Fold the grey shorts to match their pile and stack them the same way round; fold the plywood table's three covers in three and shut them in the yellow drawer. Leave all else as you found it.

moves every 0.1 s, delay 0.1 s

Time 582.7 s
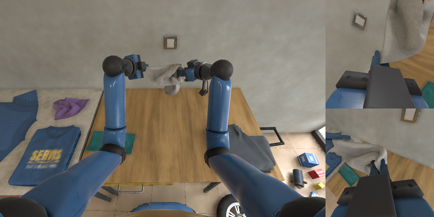C551 R517610395446553566577500564008e551637301 L478609401536556575516575436006e451635303 E500552

hold
hold
R500499499500500500512
hold
R500500499500500500511
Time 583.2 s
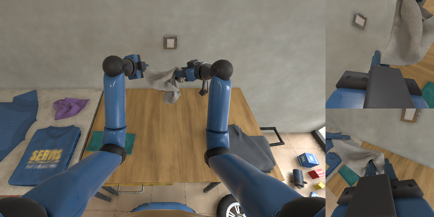C551 R517610395446553565577500564034e551637301 L478609401536556575516575436006e451635303 E500552

R500500500
hold
R502497498
R504495494 L500499499501501501500
R508491489 L500497499
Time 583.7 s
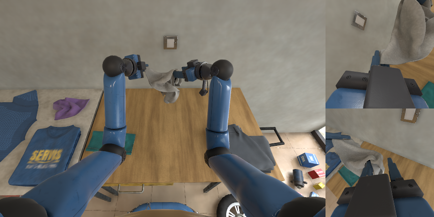C551 R518610394446553565577500564045e551637301 L478609401536556575515576436006e451635303 E500552

R513487485 L499495499500500502500
R515484483 L499494500500501502500
R515484482 L499493500500501503500
R514487483 L499492500500501504500
R510491486 L499491500501501504500
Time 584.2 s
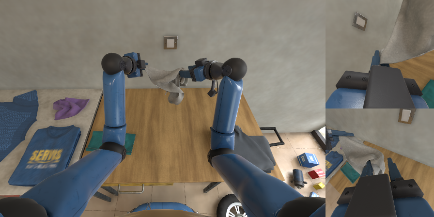C551 R524603386446553566577500564045e554637301 L478606401535557575512576437006e451633305 E500552

R507497490 L498491500501501504500
R504504494500499501500 L498490499500501504500
R503512496501498502500 L498489499500501504500
R503520496502498502497 L498489500501501504500
R502526495503497502500 L499489500501501505500
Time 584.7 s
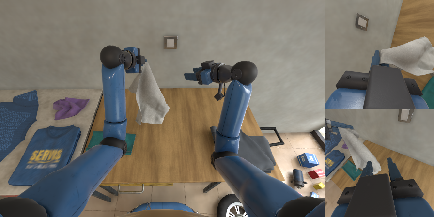C551 R528603381444552565576501565045e557639298 L477601401532559574505578437006e452630308 E500552

R502531496504496503500 L499488499501501505500
R502535496504496504500 L498489499500501505500
R502538496504497504500 L498490500500501505500
R502540497504496504500 L498489500501501504500
R501540497504496504500 L498490500501501504500
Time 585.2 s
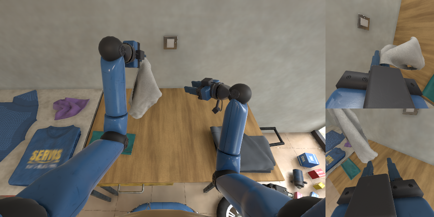C551 R529621379437544565572500570042e557648281 L476595401528560575496578438006e453625312 E500552

R501538497504496504500 L498491500500501504500
R501536498504496504500 L499492500500501503500
R501531498503497503500 L499493500501501503500
R501527498502498503497 L499494500
R501520499502498502500 L499495499500500501500
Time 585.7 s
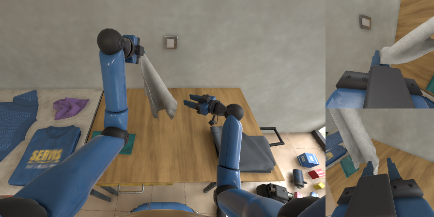C551 R530642378429534562566500575042e557652269 L475590401525561575490579439006e454622315 E500552

R500513499502499501500 L499497499500500501500
R500507499
hold
hold
hold
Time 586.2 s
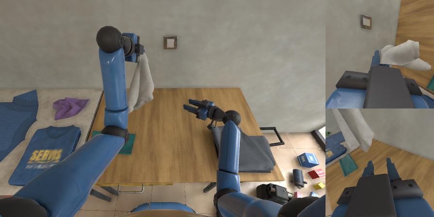C551 R530649378428531562565500576039e557653266 L475589401525562575489579439006e455621316 E500552

R500500500
hold
hold
hold
hold
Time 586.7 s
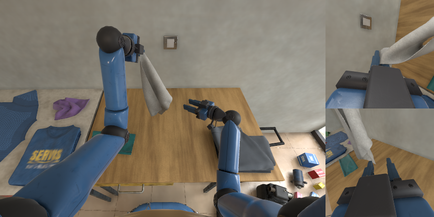C551 R530649378428531562565500576039e557653266 L475589401525562575489579439006e455621316 E500552

hold
hold
hold
hold
hold
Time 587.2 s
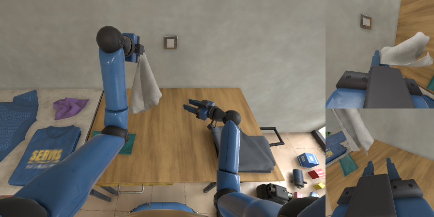C551 R530649378428531562565500576039e557653266 L475589401525562575489579439006e455621316 E500552

hold
hold
hold
hold
hold
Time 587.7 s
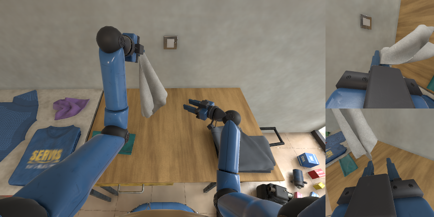C551 R530649378428531562565500576039e557653266 L475589401525562575489579439006e455621316 E500552

hold
hold
hold
hold
hold
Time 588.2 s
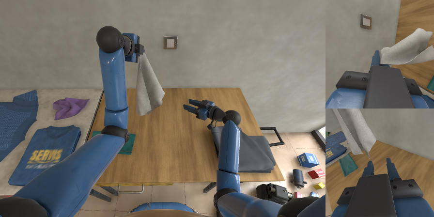C551 R530649378428531562565500576039e557653266 L475589401525562575489579439006e455621316 E500552

hold
hold
hold
hold
hold
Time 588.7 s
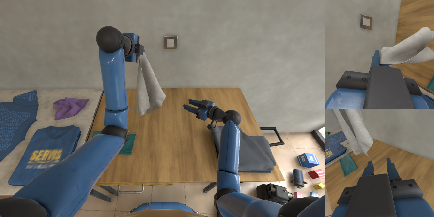C551 R530649378428531562565500576039e557653266 L475589401525562575489579439006e455621316 E500552

hold
hold
hold
hold
hold
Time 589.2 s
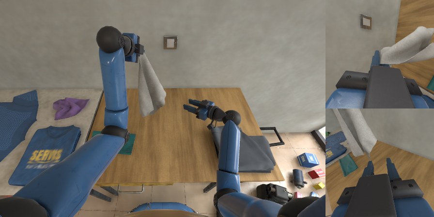C551 R530649378428531562565500576039e557653266 L475589401525562575489579439006e455621316 E500552

hold
hold
hold
hold
hold
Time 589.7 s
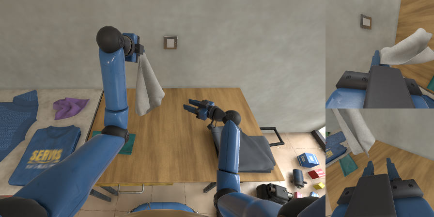C551 R530649378428531562565500576039e557653266 L475589401525562575489579439006e455621316 E500552

hold
hold
hold
hold
hold
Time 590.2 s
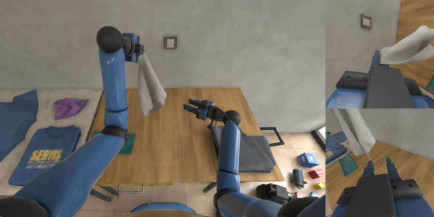C551 R530649378428531562565500576039e557653266 L475589401525562575489579439006e455621316 E500552

hold
hold
hold
hold
hold
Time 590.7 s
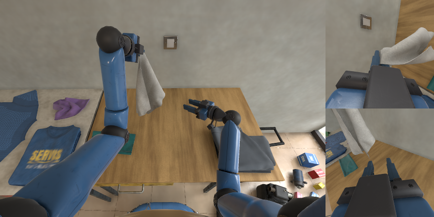C551 R530649378428531562565500576039e557653266 L475589401525562575489579439006e455621316 E500552

hold
hold
hold
hold
hold
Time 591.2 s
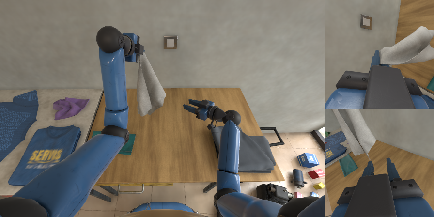C551 R530649378428531562565500576039e557653266 L475589401525562575489579439006e455621316 E500552

hold
hold
hold
hold
hold
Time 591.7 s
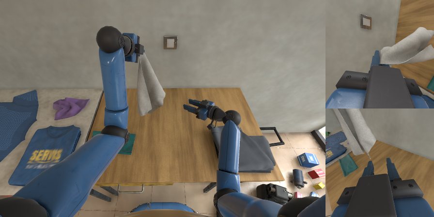C551 R530649378428531562565500576039e557653266 L475589401525562575489579439006e455621316 E500552

hold
hold
hold
hold
hold
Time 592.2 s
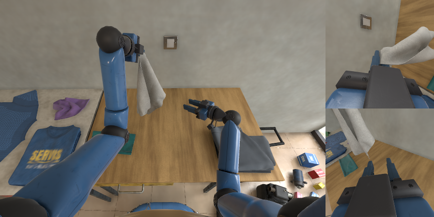C551 R530649378428531562565500576039e557653266 L475589401525562575489579439006e455621316 E500552

hold
hold
hold
hold
hold
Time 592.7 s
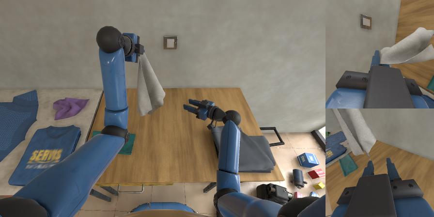C551 R530649378428531562565500576039e557653266 L475589401525562575489579439006e455621316 E500552

hold
hold
hold
hold
hold
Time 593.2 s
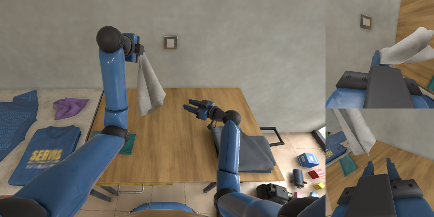C551 R530649378428531562565500576039e557653266 L475589401525562575489579439006e455621316 E500552

hold
hold
hold
hold
hold
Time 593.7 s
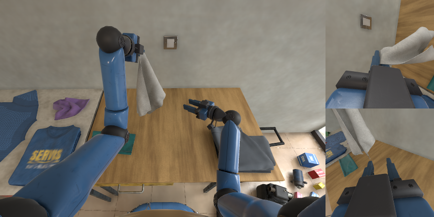C551 R530649378428531562565500576039e557653266 L475589401525562575489579439006e455621316 E500552

hold
hold
hold
hold
hold
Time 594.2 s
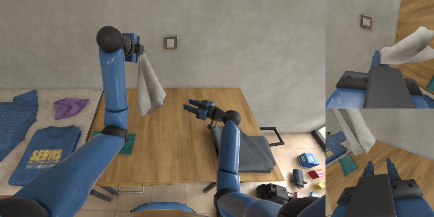C551 R530649378428531562565500576039e557653266 L475589401525562575489579439006e455621316 E500552

hold
hold
hold
hold
hold
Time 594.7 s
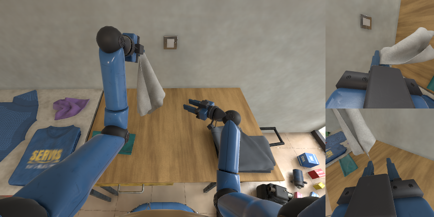C551 R530649378428531562565500576039e557653266 L475589401525562575489579439006e455621316 E500552

hold
hold
hold
hold
hold
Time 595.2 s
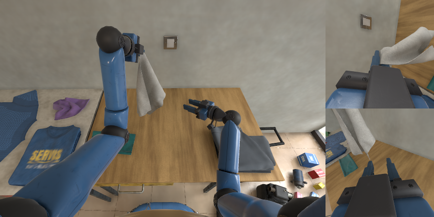C551 R530649378428531562565500576039e557653266 L475589401525562575489579439006e455621316 E500552

hold
hold
hold
hold
hold
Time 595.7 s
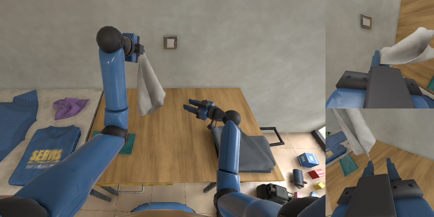C551 R530649378428531562565500576039e557653266 L475589401525562575489579439006e455621316 E500552

hold
hold
hold
hold
hold
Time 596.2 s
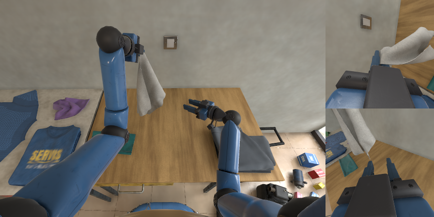C551 R530649378428531562565500576039e557653266 L475589401525562575489579439006e455621316 E500552

hold
hold
hold
hold
hold
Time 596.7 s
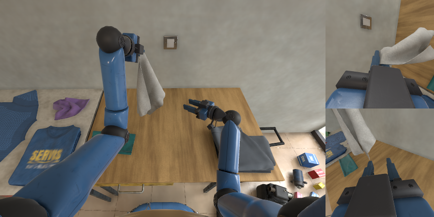C551 R530649378428531562565500576039e557653266 L475589401525562575489579439006e455621316 E500552

hold
R500500500500499500500 L501500500500501501500
L501500500500502501500
R500501500500499501500 L501501500500503500500
R499502499 L501502501500504499500
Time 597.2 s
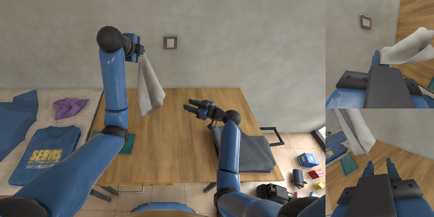C551 R530649378427531561564500577039e557653267 L475589401525562575487578439006e455621316 E500552

R499503499501498500500 L502504501500506500500
R498503499501497500500 L503504501500507500500
R499504499500497501500 L504505502500508500500
R499504499500498501500 L504506502500509500500
R499505499501497501500 L504506502500510500500
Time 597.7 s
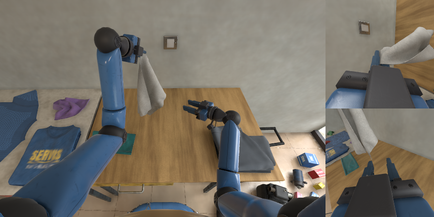C551 R530651377424529558561500579039e557653267 L477592402534562571480578441006e452622316 E500552

R498506499501496501500 L504506502500511500500
R498505499501497501500 L505506502500512500500
R498506499501497502500 L505507502500512499500
R498507499501496502500 L505508502500513499500
R498507498501496501500 L505508502500513500500
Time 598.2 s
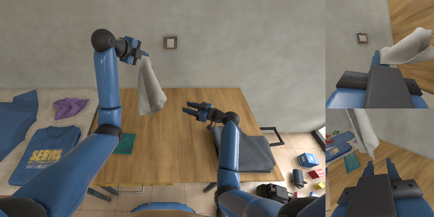C551 R529654377420526554556500583039e558652268 L479596403548562562469579447006e448621316 E500552

R498507498500496501500 L505508503501513500500
R498506499500496502500 L505508503501513500500
R498506499501496501500 L506508503500514500500
R498507499501496501500 L506507503500514500500
R498507499501496501500 L505508502500513500500
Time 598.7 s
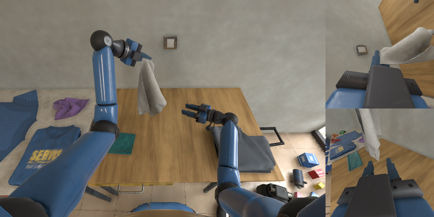C551 R527659376415523547549500587039e559651271 L483601405564561546455579458006e445618319 E500552

R498507499501496502500 L505508502500513500500
R499507498501496502500 L505508502500513500500
R499506498501496501497 L505507502500512500500
R498505499500496501500 L505507502500511500500
R498505499500496501500 L505507502501511500500
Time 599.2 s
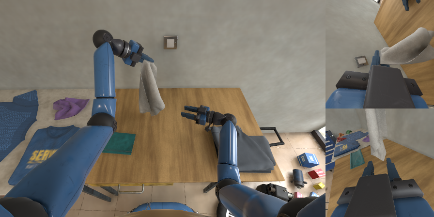C551 R526662376411520541542500591039e560650274 L486606406574561528446579470006e443612323 E500552

R498505499501497501500 L504506502501510500500
R499505499501498501500 L504505502500509500500
R499504499500498501500 L503504502500508501500
R499504499500497500500 L503504501500507500500
R499503499501498500500 L503504500500506500500
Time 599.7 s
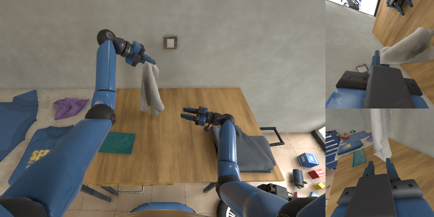C551 R526665375408518536537500593036e560649277 L488609408578561515442579481006e443606327 E500552

R499502499501499501500 L502503501500505500500
R499501499500499501500 L501501500500503500500
R500501500 L500500500500502501500
L500500500
hold
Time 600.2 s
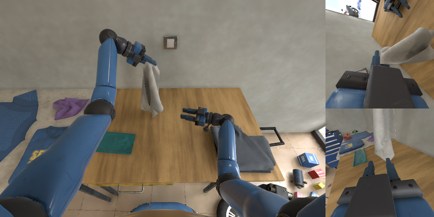C551 R525667375408517534535500594036e560649278 L489610408578561509440579485006e443603328 E500552

hold
hold
hold
hold
hold
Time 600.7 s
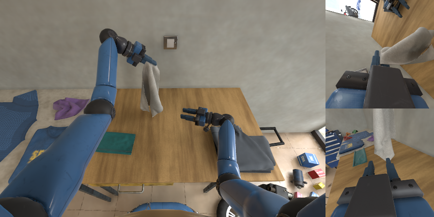C551 R525667375408517534535500594036e560649278 L489610408578562509440579485006e444603328 E500552

hold
hold
hold
hold
hold
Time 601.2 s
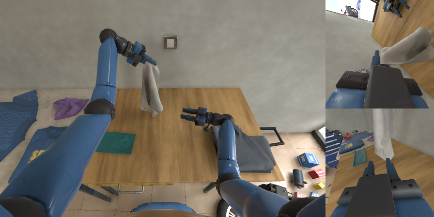C551 R525667375408517534535500594036e560649278 L489610408578562509440579485006e444603328 E500552

hold
hold
hold
hold
hold
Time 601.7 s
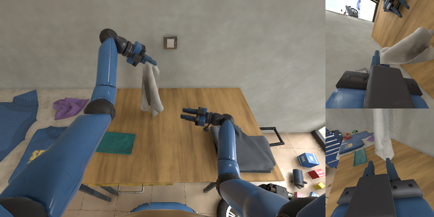C551 R525667375408517534535500594036e560649278 L489610408578562509440579485006e444603328 E500552

hold
hold
hold
hold
hold
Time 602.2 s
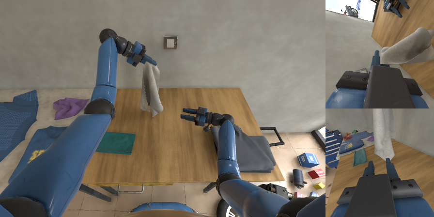C551 R525667375408517534535500594036e560649278 L489610408578562509440579485006e444603328 E500552

hold
hold
hold
hold
hold
